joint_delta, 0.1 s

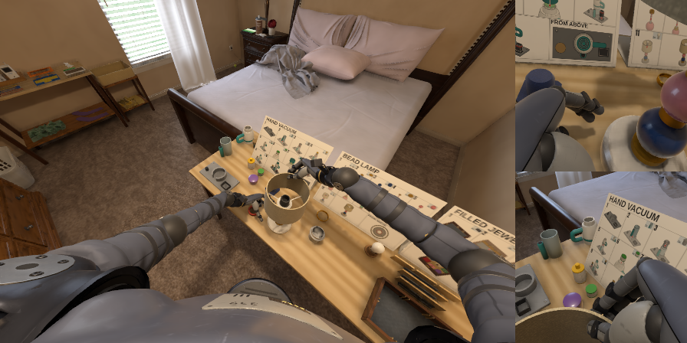R joints 40 40 -61 101 46 -36 63, 547 -49 303, -5 65 -76, 100 9 1, 0, tips 15 40 124, 20 52 126, 3 51 125, -13 47 121, -27 49 109. L joints 29 13 -52 36 120 -41 -49, 496 25 58, -32 -67 -66, -90 43 0, 92, tips 15 8 124, 23 -100 126, 6 -98 126, -10 -41 66, -21 -39 59. Torso joints 922. Base. Camera 124 11 856, 60 10 -79, 16 -99 0

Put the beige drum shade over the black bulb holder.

R505503503507504491503501t500498500i500503500m500503500r500503500l500502500 L508574401648396611643483t500490500i501506500m500504500r500500500l500500500 B500500500
